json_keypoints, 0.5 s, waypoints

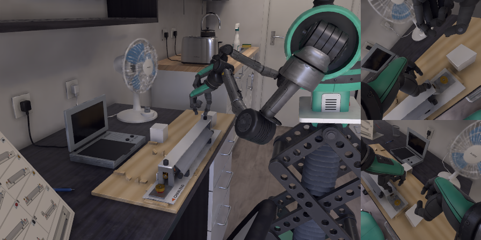R 463 -169 172, -15 31 -94, 91 42 -1, 9, tips 17 30 107, 18 65 108, 6 43 74, -10 40 66, -22 39 59. L 448 -55 117, -2 0 -100, -99 17 2, 14, tips 15 -26 123, 15 -67 126, 7 -43 74, -10 -40 66, -21 -39 59. Base. Camera 98 1131 511, 33 -89 -33, -94 -35 0
{"right": {"points": [481.1, -206.0, 284.8, 449.9, -174.8, 172.3, 476.1, -162.5, 172.1], "thumb": [17.1, 30.0, 106.5], "index": [17.7, 64.6, 107.7], "middle": [6.3, 43.2, 73.9], "ring": [-9.9, 40.3, 65.9], "little": [-21.5, 38.8, 59.5]}, "left": {"points": [450.4, -55.2, 236.9, 430.9, -52.3, 117.3, 464.3, -57.9, 116.5], "thumb": [14.7, -26.3, 123.5], "index": [14.8, -66.9, 126.0], "middle": [6.7, -43.4, 74.0], "ring": [-10.1, -40.2, 65.9], "little": [-21.1, -39.0, 59.4]}, "base": [0.0, 0.0, 0.000]}

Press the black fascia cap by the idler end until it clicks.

{"right": {"points": [484.1, -206.4, 283.5, 452.6, -175.2, 171.1, 478.8, -163.0, 170.9], "thumb": [17.2, 29.7, 107.4], "index": [17.0, 63.9, 108.2], "middle": [6.3, 43.2, 74.0], "ring": [-9.9, 40.3, 66.0], "little": [-21.0, 38.8, 59.3]}, "left": {"points": [450.1, -55.9, 231.3, 431.5, -51.6, 111.7, 464.1, -57.0, 111.0], "thumb": [14.8, -27.2, 125.4], "index": [14.7, -66.7, 125.9], "middle": [6.7, -43.0, 73.5], "ring": [-10.2, -40.9, 65.1], "little": [-21.6, -38.9, 59.6]}, "base": [0.2, -0.1, 0.000]}
